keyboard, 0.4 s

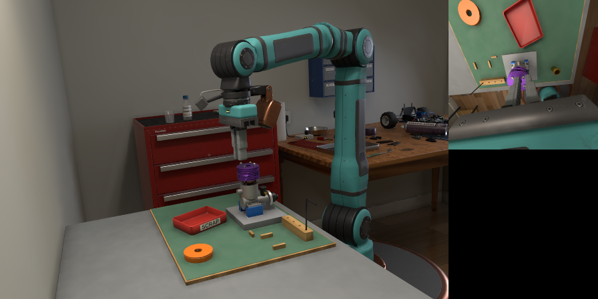R 23 200 895, 0 100 0, -44 0 90, 11. Camera 372, -2 20 98, 100 8 0

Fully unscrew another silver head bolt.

> d3 r5 w1 e42
